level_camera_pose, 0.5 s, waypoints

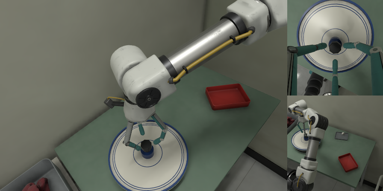R -53 529 318, 0 100 -1, 67 0 75, 50, tips 0 -31 200, 27 16 200, -27 16 199. Base. Camera 667, -8 71 70, 99 11 0
R487632329500600499567500575050t500500500i500500500m500500500 B500500500

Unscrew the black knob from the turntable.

R487636329500600499567500575049
